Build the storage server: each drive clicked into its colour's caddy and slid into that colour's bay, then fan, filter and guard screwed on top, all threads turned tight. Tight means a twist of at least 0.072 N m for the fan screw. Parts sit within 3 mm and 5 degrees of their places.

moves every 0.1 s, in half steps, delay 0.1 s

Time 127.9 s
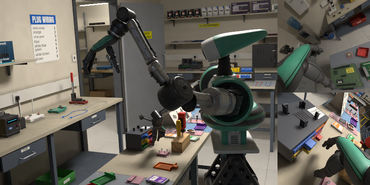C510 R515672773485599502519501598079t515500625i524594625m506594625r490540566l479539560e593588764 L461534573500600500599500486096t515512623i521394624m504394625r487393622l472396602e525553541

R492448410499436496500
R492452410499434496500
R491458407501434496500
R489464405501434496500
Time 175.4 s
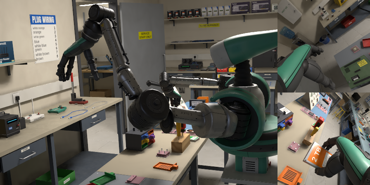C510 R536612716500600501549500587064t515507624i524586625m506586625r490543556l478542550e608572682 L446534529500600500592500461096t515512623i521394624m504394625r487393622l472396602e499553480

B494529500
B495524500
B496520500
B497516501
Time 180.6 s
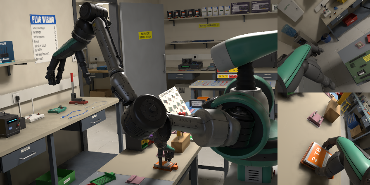C510 R523684707497600502552500585064t515507625i524586625m506586625r490543556l478542550e584596660 L443534514500600500592500461096t515512623i521394624m504394625r487393622l472396602e496553466

R500498498500500498500t500499500i500501500m500501500
R500496500t500499500
R500488500t500499500i500502500m500502500
R500482500t500499500i500502500m500502500
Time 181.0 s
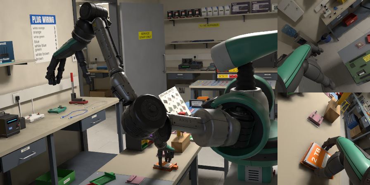C510 R523683707498600502552499585069t515504625i524587625m506588625r490543556l478542550e584596660 L443534514500600500592500461096t515512623i521394624m504394625r487393622l472396602e496553466

R500480498499500498500t500495499i500506500m500505500r500499501l500499501
R499484496497498495500t500495500m500505500r500497503l501497503
R499490498497498497500t500498500i500502500m500502500r500498506l500499504
Rr500499504l501498504
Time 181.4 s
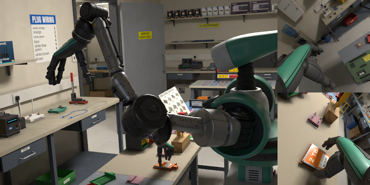C510 R523680707500600500551500586078t515500624i524593625m506593625r490540559l478540553e584595661 L443534514500600500592500461096t515512623i521394624m504394625r487393622l472396602e496553466

Rt500502500i499498500m500499500r500500503l501499505
Rr500500502
Rr500500502l500501503
Rr500500502l500500502
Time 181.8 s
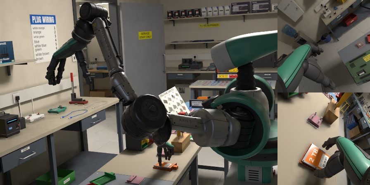C510 R523680707500600500551500586075t515502624i523591625m506592625r490540563l479539558e584595661 L443534514500600500592500461096t515512623i521394624m504394625r487393622l472396602e496553466

Rr500500502
R500502500r500500502
Rr500500502
hold
hold
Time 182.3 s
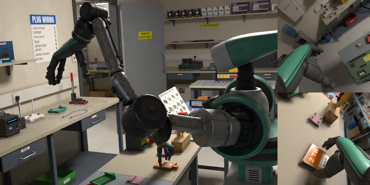C510 R523680707500600500551500586075t515502624i523591625m506592625r490540566l479539559e584595661 L443534514500600500592500461096t515512623i521394624m504394625r487393622l472396602e496553466

R502500500t500506500i500494500m500495500
R502502500t500511500i500489500m500489500
Rt500512500i500488500m500488500
R500502498t500501500i500499500m500499500
Rt500510499i500495500m500496499r500500499l500501499
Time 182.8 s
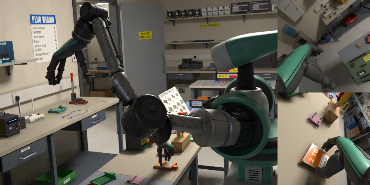C510 R523680707500600500551500586053t515512624i523580625m506581626r490540566l479539559e584595661 L443534514500600500592500461096t515512623i521394624m504394625r487393622l472396602e496553466

Rt500501500i500498500m500497500r500500501l500501500
R500500500t500504500i500496500m500495500r500500501
R500502500t500509499i500495499m500495499r500500499
R500504500t502524495i499488498m500489497r500500497l501500498
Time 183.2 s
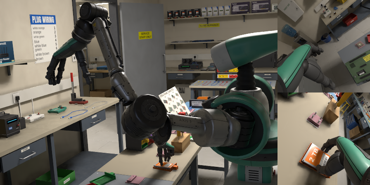C510 R523681707500600500551500586047t515516624i523578625m506578625r490540566l478540559e584595661 L443534514500600500592500461096t515512623i521394624m504394625r487393622l472396602e496553466

R500506500t500504500i500498500m500497500r500500499l501500500
R500510500t499492501i501504501m500503501r500500501
R500514500i501507501
R500516500t500492501
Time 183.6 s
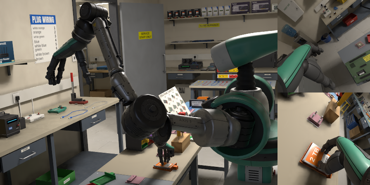C510 R523682707500600500551500586036t515524623i523574625m506575625r490540565l479540559e583596660 L443534514500600500592500461096t515512623i521394624m504394625r487393622l472396602e496553466

R499522498t500492501i500504500
R500526498t500490501m500503501
R500530500499500498500t500489502i500505501
R500530500t500487502
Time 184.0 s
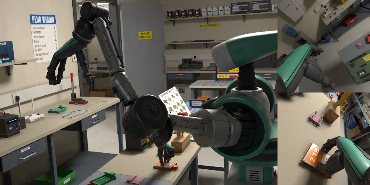C510 R523682707499600501552500586037t515524623i523574625m506575624r490540566l479540559e582597660 L443534513500600501592500461096t515512623i521394624m504394625r487393622l472396602e496553466

R500530498t500486502i501506501
Rt501484502m500503502
Rt501483502i501506501m500504502
R500526498t501481502i501508501m500506502
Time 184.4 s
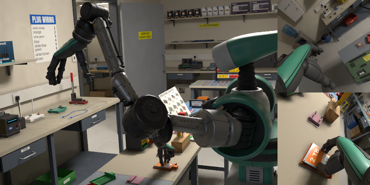C510 R523683707499600501552500585038t515523623i524575625m506575625r490540566l479540559e582597660 L443534513500600501592500461096t515512623i521394624m504394625r487393622l472396602e496553466

R499506498t501473500i501514500m500513501e500492502
R501484496t502465498i500521499m501521501
R505474495t501463494i500518499m500526499
R512470493t500490499m500517499
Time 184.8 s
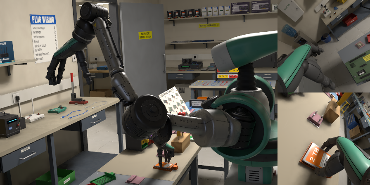C510 R523681707500600500551500586083t516494623i524593625m506591626r490540566l479540559e584594661 L443534514500600500592500461096t515512623i521394624m504394625r487393622l472396602e496553466

R512480493t499504501i500503500m500504499
R505490495t499511503m500497500
hold
Rm500498500
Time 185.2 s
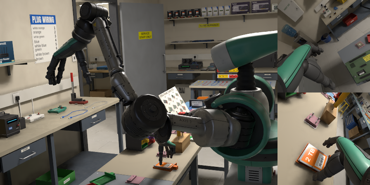C510 R525677705500600500552500586091t515493624i524599625m506600625r490540566l479540559e587593662 L443534513500600500592500461096t515512623i521394624m504394625r487393622l472396602e496553466

hold
hold
R500516500
R498530500500502500500
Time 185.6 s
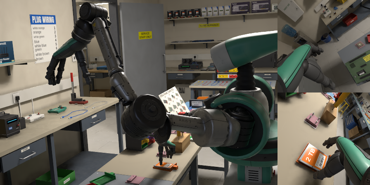C510 R525678706500600500552500586089t515495624i524599625m506599625r490540566l479540559e586593662 L443534514500600500592500461096t515512623i521394624m504394625r487393622l472396602e496553466

R498538500
R498534501
R500528500
R500518500
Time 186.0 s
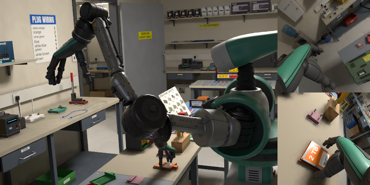C510 R524685706500600500552500585089t515495624i524599625m506599625r490540566l479540559e583597660 L443534514500600500592500461096t515512623i521394624m504394625r487393622l472396602e496553466

R500508500
hold
hold
hold
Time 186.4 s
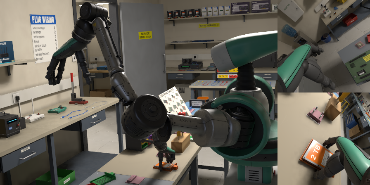C510 R524687706500600500552499585089t515495624i524599625m506599625r490540566l479540559e582598659 L443534514500600500592500461096t515512623i521394624m504394625r487393622l472396602e496553466

Rt500504500i499495500m500496500
Rt500510500i499490500m500491500
Rt500513500i500486500m500487500
Rt500513501i500494501m500487501
Rt500508501i500497501m500498501
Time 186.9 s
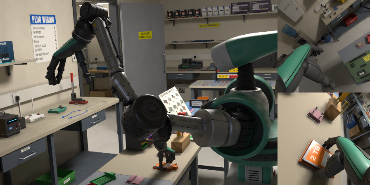C510 R524687706500600500552500585074t515502624i524590625m507590625r490540566l479540559e582598659 L443534514500600500592500461096t515512623i521394624m504394625r487393622l472396602e496553466

Rt501525500i499489501m500492500r500500498l500500498
Rt502540495i499480499m499484498r500500497
Rt503544493i498478499m499481497l500500497
Rt503543492i498477498m499480497r500500497
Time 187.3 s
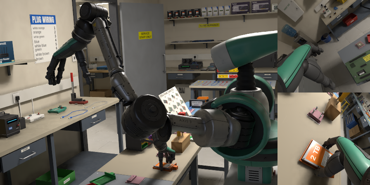C510 R524687705500600500552500585071t515504625i523590626m506590625r490540563l479540557e582598659 L443534514500600500592500461096t515512623i521394624m504394625r487393622l472396602e496553466

Ri498476498r500500497l501500498
Rm500480497r500500497l501501498
Rr500500497l500501498
hold
R502498500r500501497l500500498
R502490500
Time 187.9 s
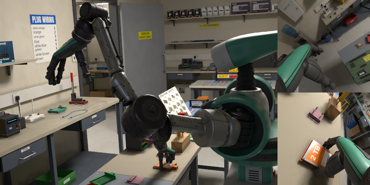C510 R524687705500600500552500585071t515505625i523590626m506590625r490540559l479541554e582598659 L443534514500600500592500461096t515512623i521394624m504394625r487393622l472396602e496553466

R501472502l500501498
R501454502
R505434503r499501499l500501499
R513416505500498502500e535456525
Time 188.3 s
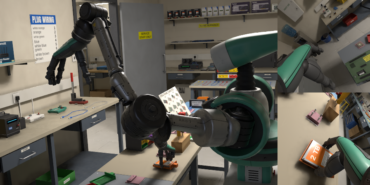C510 R525681706500600500552500585071t515505625i523590626m506590625r490541557l478541552e586594662 L443534514500600500592500461096t515512623i521394624m504394625r487393622l472396602e496553466

R517404508
R519402508500498500500r500502499
R517410508500498500500
R513420507500498500500
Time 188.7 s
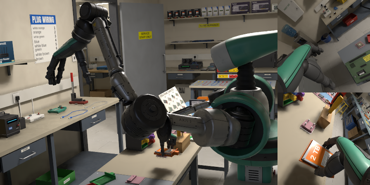C510 R528661708500600500551500586071t515505625i523590626m506590625r490543556l478542551e595585666 L443534514500600500592500461096t515512623i521394624m504394625r487393622l472396602e496553466

R511434505
R509448504500498500500
R505472503
R502488500
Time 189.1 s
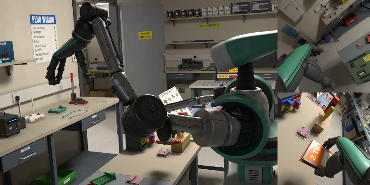C510 R530649709499600501550500587071t515505625i523590626m506590625r490543556l478542551e600582667 L443534514500600500592500461096t515512623i521394624m504394625r487393622l472396602e496553466

hold
R500498500
hold
B503495500
B509486500
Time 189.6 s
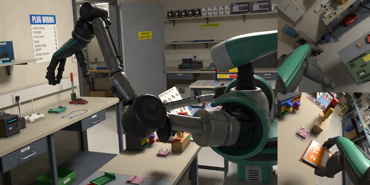C510 R530648709499600501550500587071t515505625i523590626m506590625r490543556l478542551e599582668 L443534514500600500592500461096t515512623i521394624m504394625r487393622l472396602e496553467

B516476500
B523467500
B528459500
B532452500
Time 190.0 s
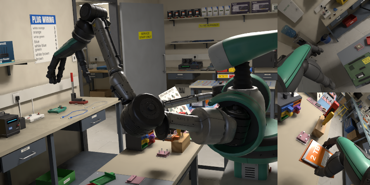C510 R528647721499600501550499587071t515505625i523590626m506590625r490543556l478542551e596582683 L441534525500600501592501461096t515512623i521394624m504394625r487393622l472396602e493553482

B535447500
B537445500
B537444500
B536445500
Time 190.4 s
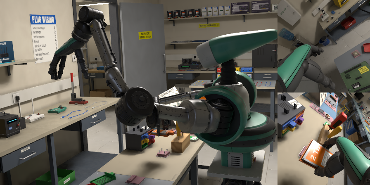C510 R523648749499600501550500587071t515505625i523590626m506590625r490543556l478542551e591582710 L435534553500600500592500461096t515512623i521394624m504394625r487393622l472396602e488553509

B534448500
B532453500
B527459499
B522467500
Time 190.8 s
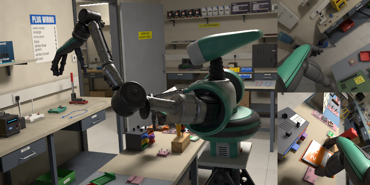C510 R518649774499600500550500587071t515505625i523590626m506590625r490543556l478542551e587582734 L431534580500600500592500461096t515512623i521394624m504394625r487393622l472396602e484553533

B516477500
B510487500
hold
hold
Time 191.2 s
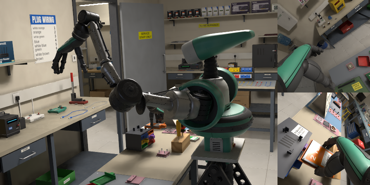C510 R516649785500600500550500587071t515505625i523590626m506590625r490543556l478542551e586582742 L428534591500600500592500461096t515512623i521394624m504394625r487393622l472396602e482553541

hold
hold
hold
hold
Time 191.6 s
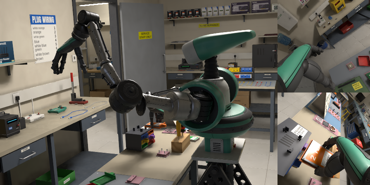C510 R516648783499600501550500587071t515505625i523590626m506590625r490543556l478542551e586582742 L429534588500600501592500461096t515512623i521394624m504394625r487393622l472396602e482553541

R500500502
hold
hold
hold
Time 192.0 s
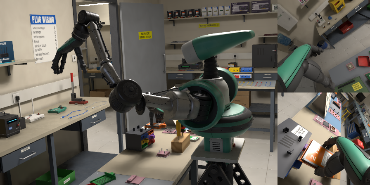C510 R516648784499600500550500587071t515505625i523590626m506590625r490543556l478542551e586582742 L429534589500600500592500461096t515512623i521394624m504394625r487393622l472396602e482553541

R519506508
R538518521500498500500
R550524530
R549522528500496502500
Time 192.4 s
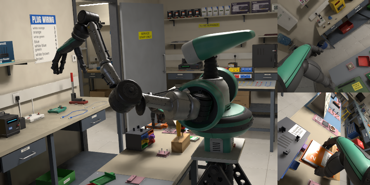C510 R521651787500600501549500587071t515505625i523590626m506590625r490543556l478542551e590581742 L429534589500600500592500461096t515512623i521394624m504394625r487393622l472396602e482553541

R542516522
R531510515
R517506508
hold
